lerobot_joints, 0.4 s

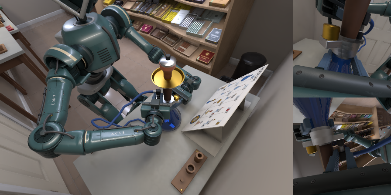R joints 84 60 -99 92 -13 68 81, 429 -152 242, -22 94 -24, -97 -23 0, 19. L joints 52 -5 -41 39 -62 90 -95, 464 -131 160, -48 -88 0, -88 48 0, 48. Torso joints 329. Base. Camera 575 -519 722, -31 55 -77, 93 36 -11
{"right_j1.pos": 84.4, "right_j2.pos": 60.5, "right_j3.pos": -98.9, "right_j4.pos": 92.5, "right_j5.pos": -13.4, "right_j6.pos": 68.2, "right_j7.pos": 80.8, "right_grip.pos": 17, "left_j1.pos": 51.5, "left_j2.pos": -5.2, "left_j3.pos": -41.3, "left_j4.pos": 39.1, "left_j5.pos": -61.8, "left_j6.pos": 89.7, "left_j7.pos": -94.7, "left_grip.pos": 43, "t1.pos": 329.0, "forward.pos": 0.0, "left.pos": 0.0, "turn_left.pos": 0.0}

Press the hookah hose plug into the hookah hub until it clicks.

{"right_j1.pos": 83.8, "right_j2.pos": 60.3, "right_j3.pos": -99.0, "right_j4.pos": 92.0, "right_j5.pos": -13.4, "right_j6.pos": 68.1, "right_j7.pos": 80.2, "right_grip.pos": 0, "left_j1.pos": 51.7, "left_j2.pos": -5.3, "left_j3.pos": -41.3, "left_j4.pos": 38.7, "left_j5.pos": -61.8, "left_j6.pos": 89.6, "left_j7.pos": -94.9, "left_grip.pos": 34, "t1.pos": 329.0, "forward.pos": 0.1, "left.pos": -0.1, "turn_left.pos": 0.0}
